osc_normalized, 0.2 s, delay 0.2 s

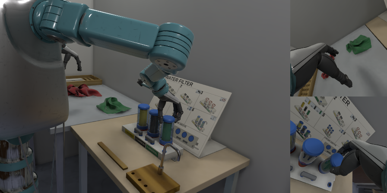R 427 -400 138, 0 0 -100, 87 -50 0, 47, tips 14 15 124, 22 76 125, 4 76 126. L 459 237 246, 0 0 -100, -100 0 0, 96, tips 15 12 123, 21 -106 124, 4 -106 125. Base. Camera -364 -775 480, 81 51 -28, 55 -83 7

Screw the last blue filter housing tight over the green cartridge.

[0.001, -0.005, -0.001, 0.002, -0.007, -0.432, 0.33, 0.000, 0.000, 0.000, 0.000, 0.000, 0.000, 0.000, 0.000, 0.000, 0.000, 0.000, 0.000, 0.000, 0.000, 0.000, -1.00, 0.000, 0.000, 0.000, 0.000, 0.000, 0.000, 0.000, 0.000, 0.000, 0.000, 0.000, 0.000]
